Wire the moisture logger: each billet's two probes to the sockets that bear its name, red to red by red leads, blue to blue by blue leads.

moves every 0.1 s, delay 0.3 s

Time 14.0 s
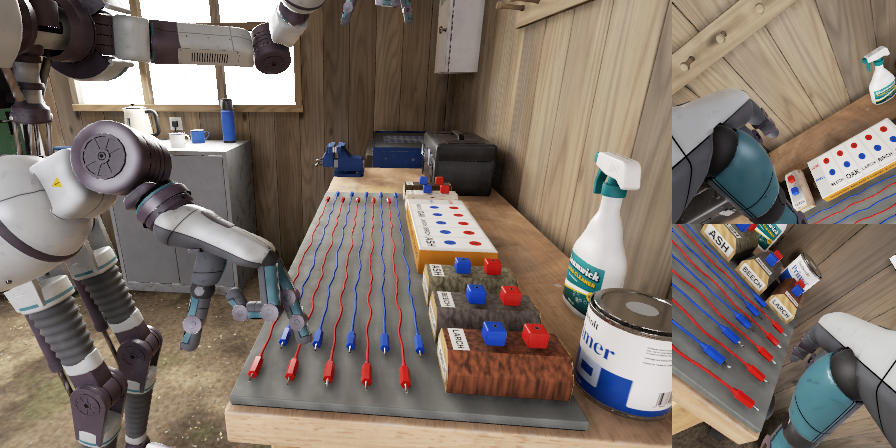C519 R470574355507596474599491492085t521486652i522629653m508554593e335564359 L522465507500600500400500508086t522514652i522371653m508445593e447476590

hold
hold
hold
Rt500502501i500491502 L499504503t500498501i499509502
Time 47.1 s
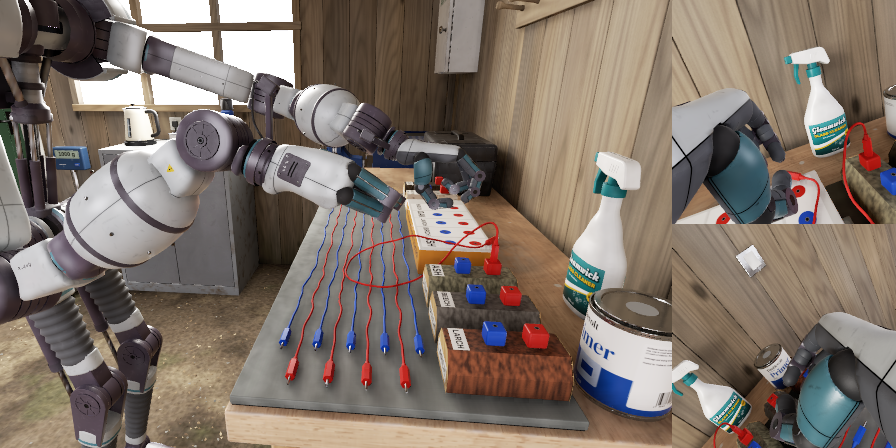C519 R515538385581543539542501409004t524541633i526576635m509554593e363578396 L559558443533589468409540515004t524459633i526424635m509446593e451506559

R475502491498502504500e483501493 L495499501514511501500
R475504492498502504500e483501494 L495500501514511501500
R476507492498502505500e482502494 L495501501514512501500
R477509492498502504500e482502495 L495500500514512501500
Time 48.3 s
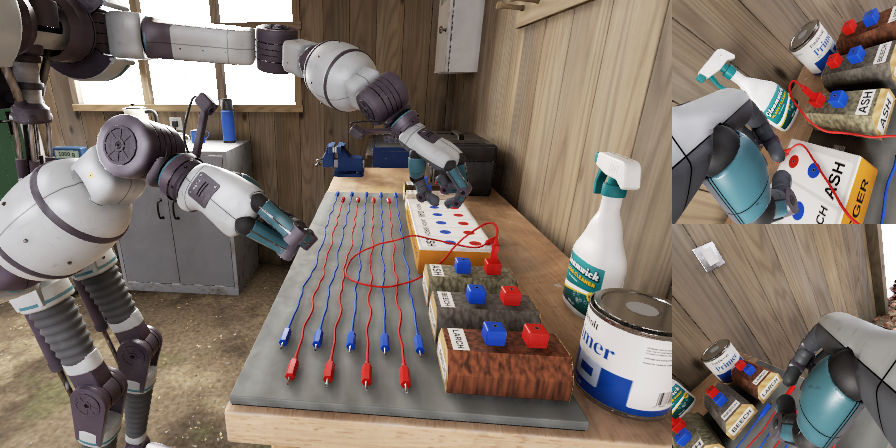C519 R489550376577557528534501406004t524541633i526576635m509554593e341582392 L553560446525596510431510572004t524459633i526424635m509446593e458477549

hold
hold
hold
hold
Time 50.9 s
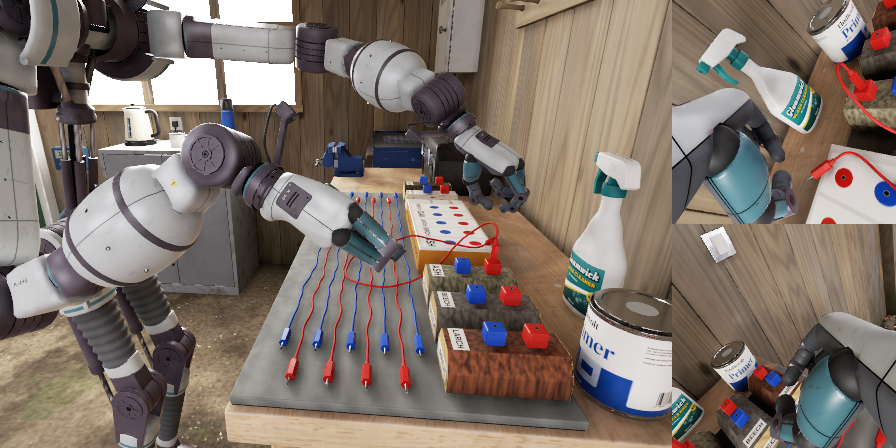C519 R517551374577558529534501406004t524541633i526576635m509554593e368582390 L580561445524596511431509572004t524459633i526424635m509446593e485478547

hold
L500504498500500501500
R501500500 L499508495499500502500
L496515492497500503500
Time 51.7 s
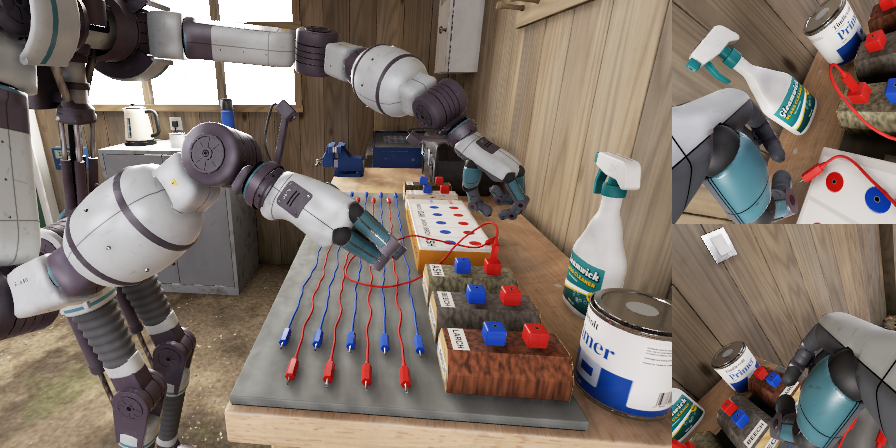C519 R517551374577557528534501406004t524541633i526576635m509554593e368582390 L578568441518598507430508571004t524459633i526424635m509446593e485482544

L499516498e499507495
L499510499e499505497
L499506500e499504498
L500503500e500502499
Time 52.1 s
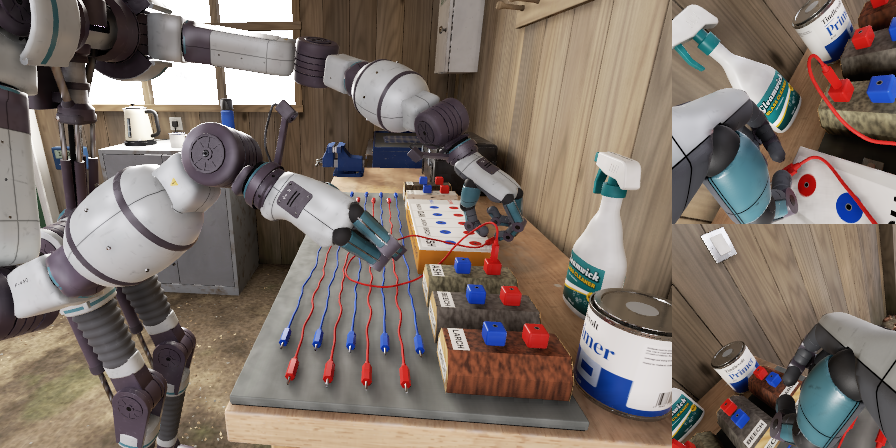C519 R517551374577557528534501406004t524541633i526576635m509554593e368582390 L577576439515599505429507570004t524459633i526424635m509446593e484488541

hold
hold
hold
hold
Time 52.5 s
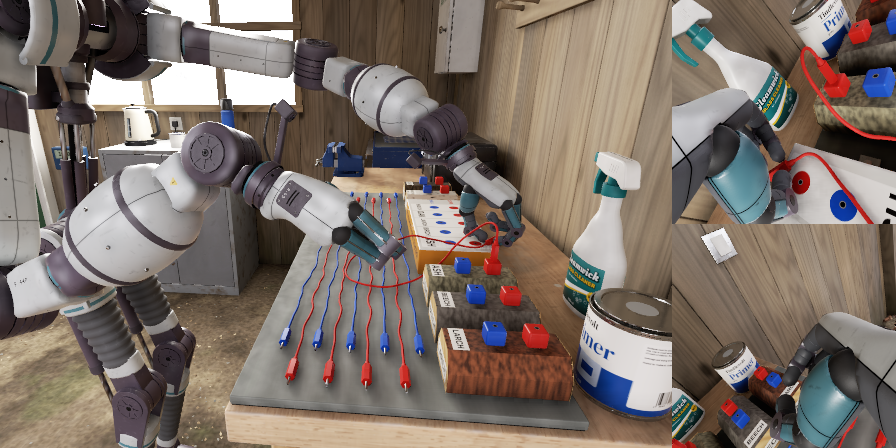C519 R517551374577557528534501406004t524541633i526576635m509554593e368582390 L577577439515599505429507570004t524459633i526424635m509446593e484489540

hold
Lt500497500i500503500
Lt500496500i500504500
hold
Lt500497500i500504500
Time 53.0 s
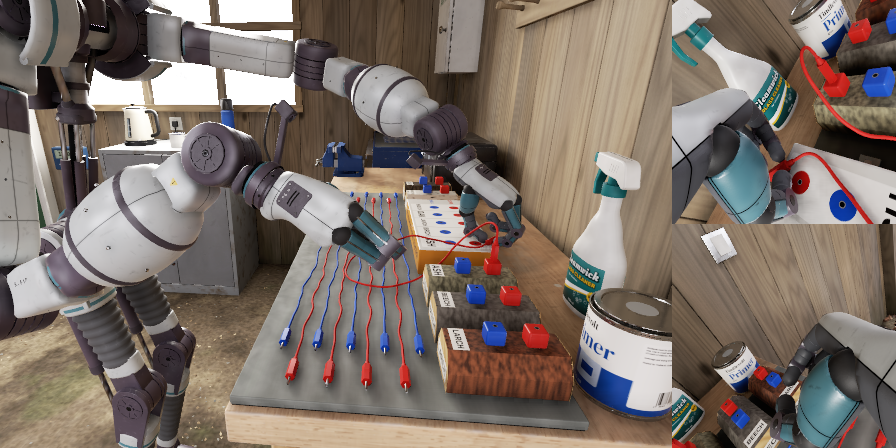C519 R517551374577557528534501406004t524541633i526576635m509554593e368582390 L577577439515599505429507570003t524459633i527425635m509446593e484489540

Lt500501500i500501499
Lt501499499i501503498m500500497
Lt501498499m500501496
Lt501496499
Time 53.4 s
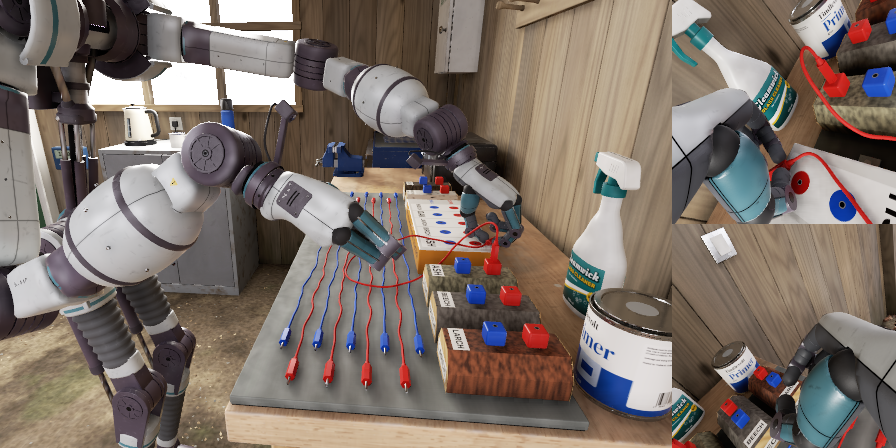C519 R517551374577557528534501406004t524541633i526576635m509554593e368582390 L577577439515599505429507570000t524456633i527428636m509446593e484489540

Lt500497499m500500496
Lm500500496
Li500503499m500500496
Lt501492497i501508497m500500496
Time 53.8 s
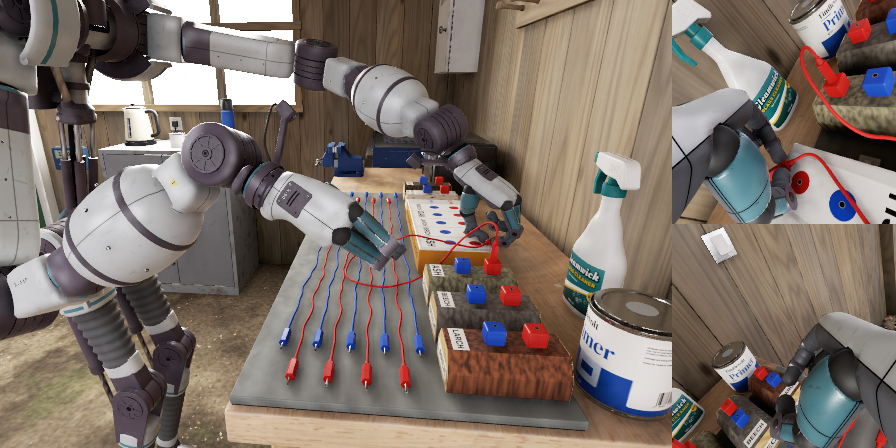C519 R517551374577557528534501406004t524541633i526576635m509554593e368582390 L577577439515599505429507570000t524456633i527428635m509446589e484489540

Lt502485492i503515492
Lt503479488i504520488m500499497
L500499500t503479488m500499497
L500497500t503478488i502521487m500499497
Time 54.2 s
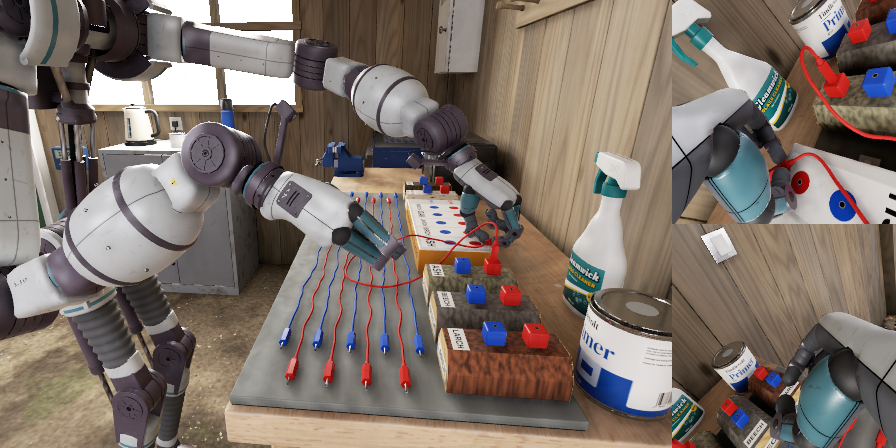C519 R517551374577557528534501406004t524541633i526576635m509554593e368582390 L577577439515599505429507570000t524455633i528429635m509446584e484489540

L500493500t504478488m500499497
L499488500i504522486
L498482500
L496476501e502484508
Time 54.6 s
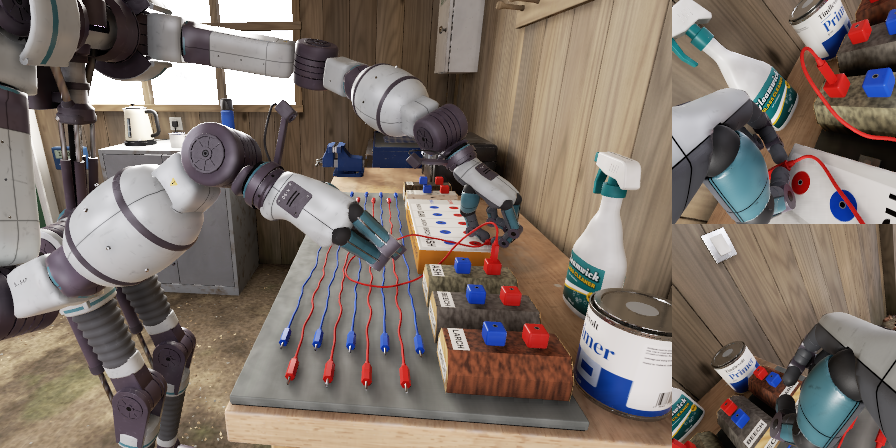C519 R517551374577557528534501406004t524541633i526576635m509554593e368582390 L577575439515599505429507570000t523454633i527429636m509445580e484488541

L495473501e502481509
L495474501e501484509
L495479500e500488507
L496486500e500491505
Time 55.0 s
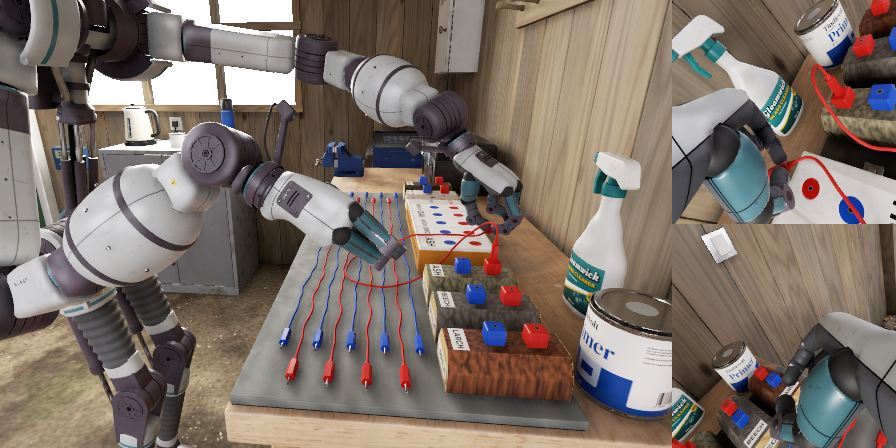C519 R517551374577557529534501406004t524541633i526576635m509554593e368582390 L575566439515599505429507570000t522454633i527429636m509444579e485482544

Le500495502
hold
hold
hold
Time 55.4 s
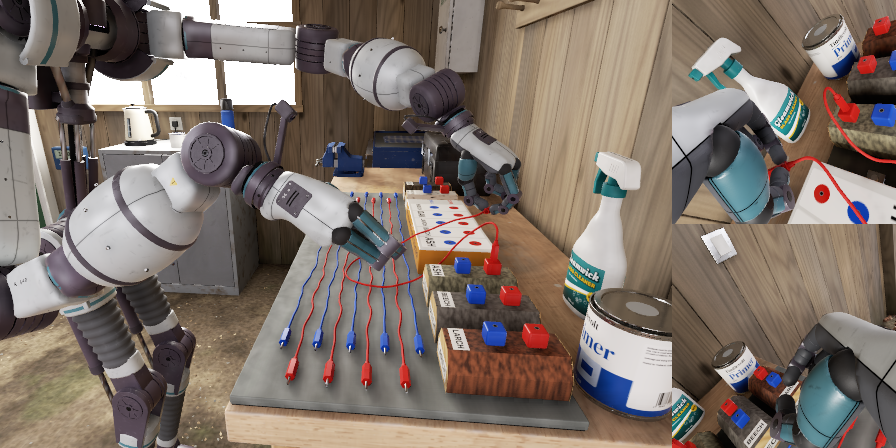C519 R517551374577557528534501406004t524541633i526576635m509554593e368582390 L574559439515599505429507570000t522454633i527429636m509444579e485478546

L500499500
hold
L500499500
hold
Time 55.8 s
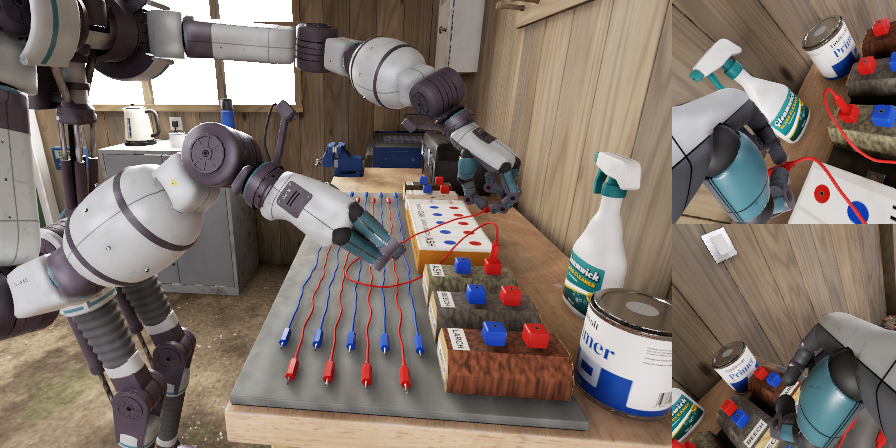C519 R517551374577557528534501406004t524541633i526576635m509554593e368582390 L574559439515599505429507570000t522454633i527429636m509444579e485478546

hold
hold
B496500500
B484500500
B468500500
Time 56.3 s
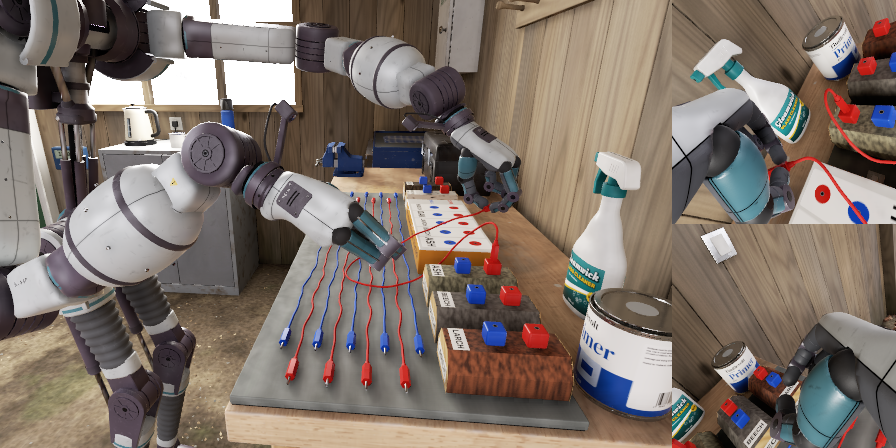C519 R517551374577557528534501406004t524541633i526576635m509554593e368582390 L574559439515599505429507570000t522454633i527429636m509444579e485478546

B455500500
B450500501
B454500501
B466500500
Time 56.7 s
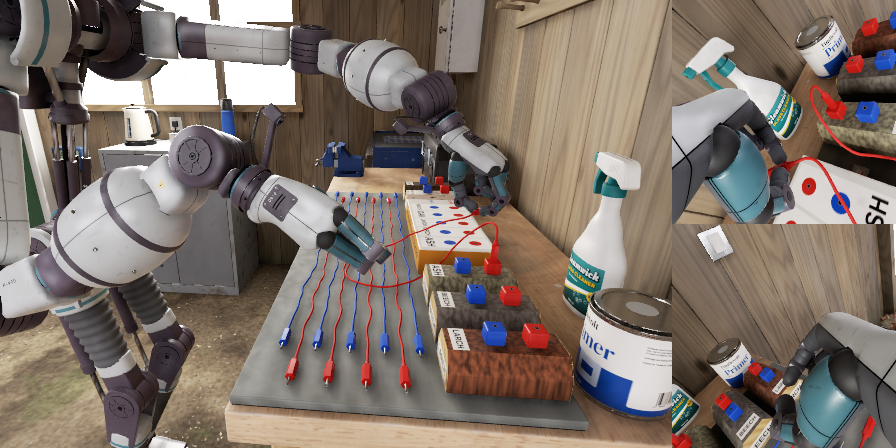C519 R503551375577558529535501406004t524541633i526576635m509554593e356582391 L560560440514599505429506570000t522454633i527429636m509444579e474478547

Lt507478488i505522485 B484500500
hold
hold
L503503500
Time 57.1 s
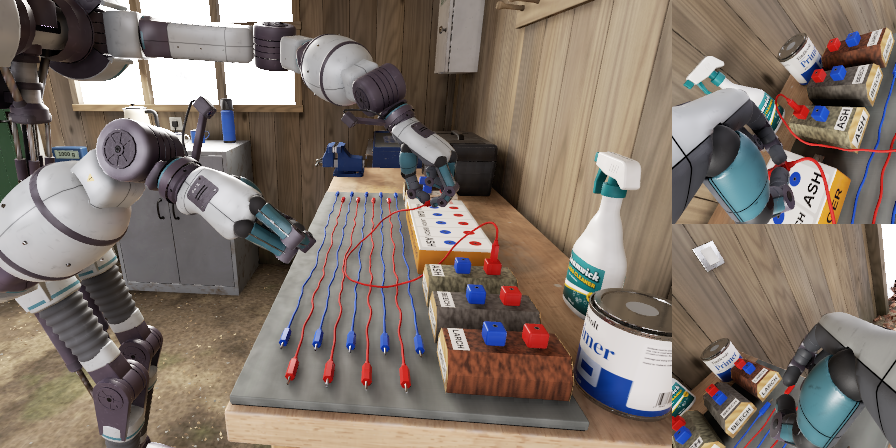C519 R489550376577557529535500406004t524541633i526576635m509554593e340582392 L545558442516599505429508570000t523454633i527429636m509444579e458478549

hold
hold
hold
hold
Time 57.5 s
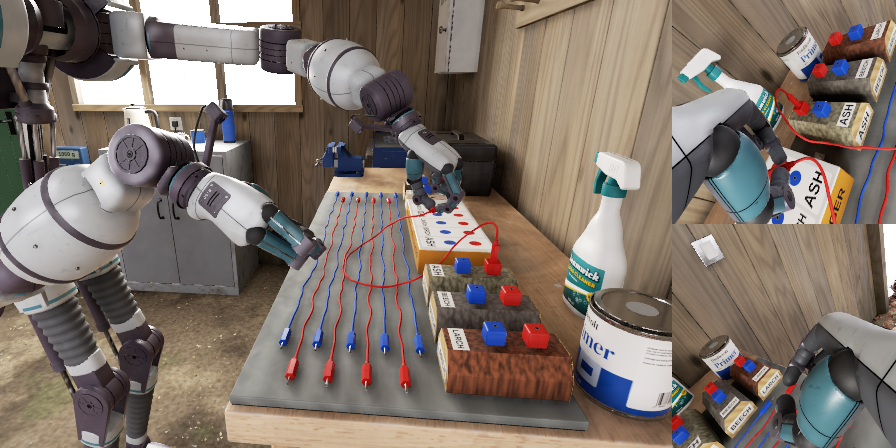C519 R491551376577557529535501406004t524541633i526576635m509554593e342582392 L548559442515599505429507570000t523455633i527429636m509444579e459478549

hold
hold
L499499500
L499499501
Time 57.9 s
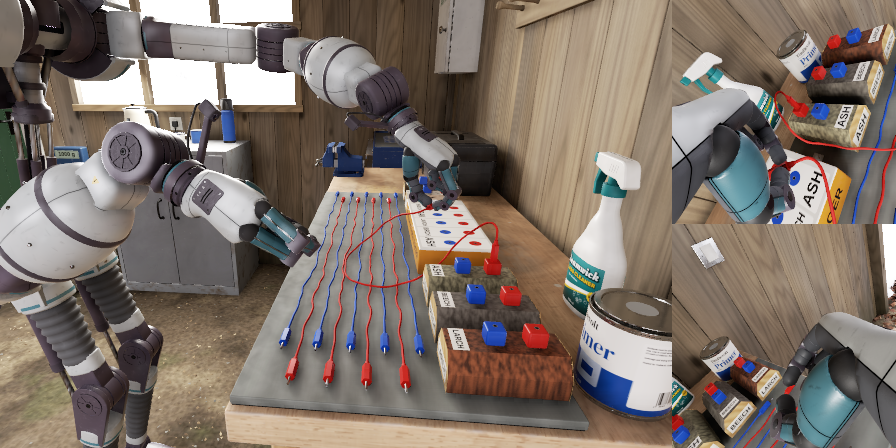C519 R491551376577557529535501406004t524541633i526576635m509554593e341582392 L548560442515599505429507570000t523455633i527429636m509444579e459478549

R499500500 L500499502498498500500
L502499505495496500500
L503499509491493500500
L504498511489490499500
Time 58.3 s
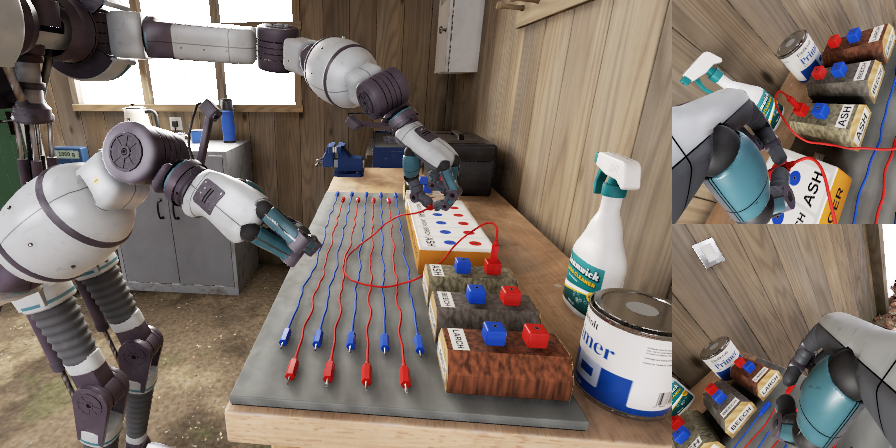C519 R491551376577557529535501406004t524541633i526576635m509554593e341582392 L547559442515599504428508569000t523455633i527429636m509444579e459478549

L504497512487488499500
L503497510486488499500
L502499510486488499500
L503500509487488499500e493522520
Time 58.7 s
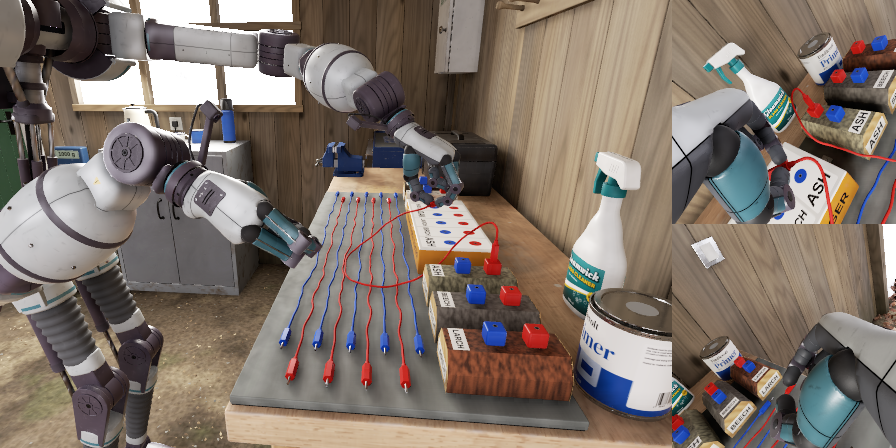C519 R491551376577557529535501406004t524541633i526576635m509554593e341582392 L549558446517598489418520554000t523455633i527429636m509444579e457482558

L503500508487488499500e492524518
L502500507486488499500e490528516
L502501507486488499500
L502501507486488499500
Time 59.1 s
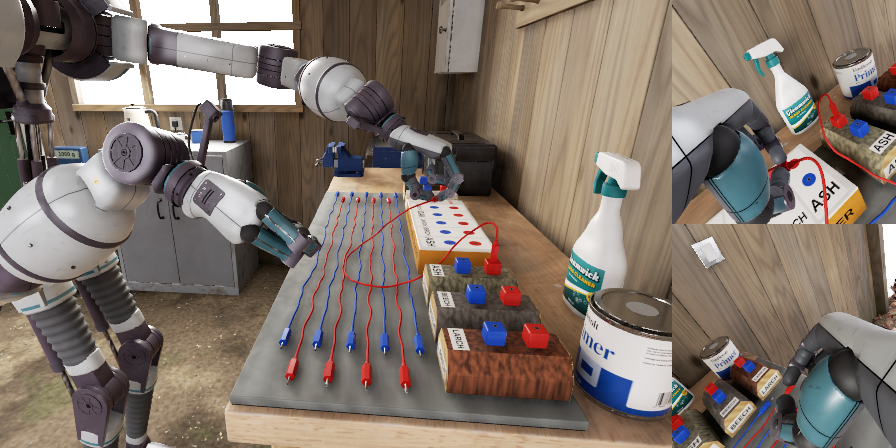C519 R491551376577557529535501406004t524541633i526576635m509554593e341582392 L550557449521594473411530534000t523455633i527429636m509444579e454491567

L501502507486488499500
L502502507486488499500
L502502505487488499500
L501503505487488499500
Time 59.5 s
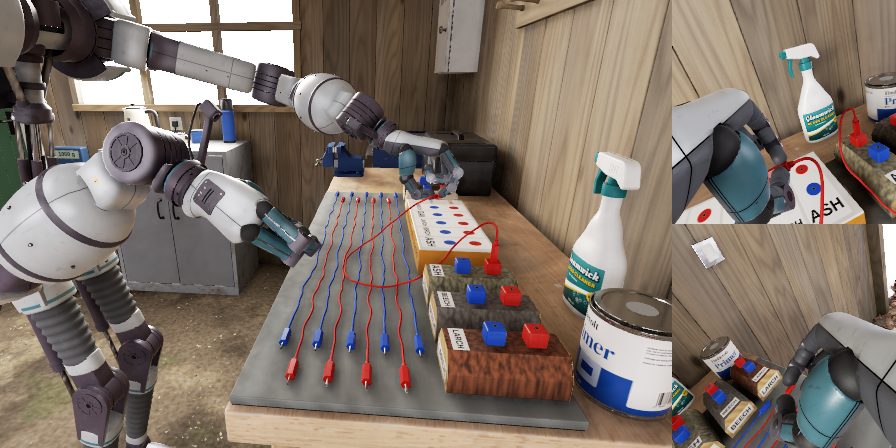C519 R491551376577557529535501406004t524541633i526576635m509554593e341582392 L551557452528586458407535510000t523455633i527429636m509444579e449505572

L500503504486488498500e486534499
L501503504486487498500
R500500500 L501503503486487499500
L501503503486488499500
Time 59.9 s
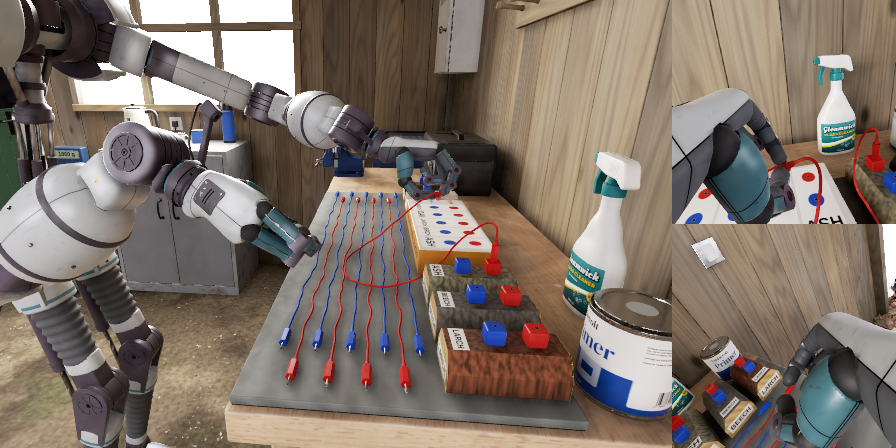C519 R491551376577557529535501406004t524541633i526576635m509554593e341582392 L552557454538576448408537486000t523455633i527429636m509444579e443519574

L501504503487488499500
L500505503487488499500
L500504502486487498500e485527486
L500505502486487498500
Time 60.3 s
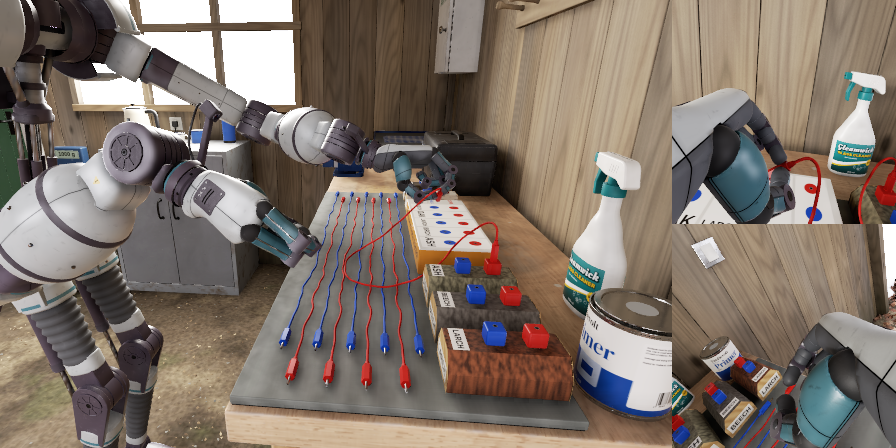C519 R491551376577557529535501406004t524541633i526576635m509554593e341582392 L553558455547566442412533466000t523455633i527429636m509444579e437533570

L500505501487488499500
L500506502487488499500
L500505501486487499500
L500506501486487499500
